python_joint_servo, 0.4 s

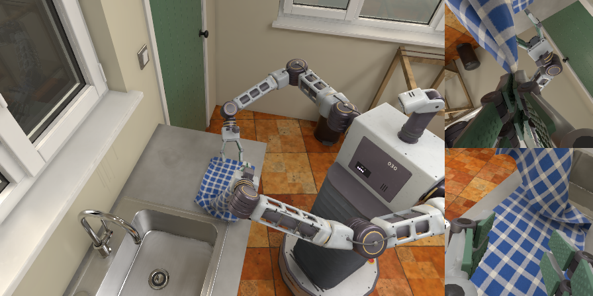R joints 86 103 -97 107 142 -59 -80, 471 -448 1020, 36 73 -58, 89 -45 -1, 66. L joints 84 -12 -46 41 111 -97 96, 562 -234 1237, -53 -70 -49, 69 -69 24, 2. Torso joints 360. Camera 974 276 2090, -35 -56 -75, -85 52 1
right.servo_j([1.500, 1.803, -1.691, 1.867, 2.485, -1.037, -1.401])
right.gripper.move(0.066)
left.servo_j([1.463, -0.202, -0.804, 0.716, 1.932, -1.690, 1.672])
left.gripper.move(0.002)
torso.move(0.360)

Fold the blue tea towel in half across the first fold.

right.servo_j([1.515, 1.819, -1.704, 1.969, 2.218, -0.936, -1.102])
right.gripper.move(0.056)
left.servo_j([1.393, -0.145, -0.853, 0.898, 1.837, -1.421, 1.882])
left.gripper.move(0.000)
torso.move(0.363)
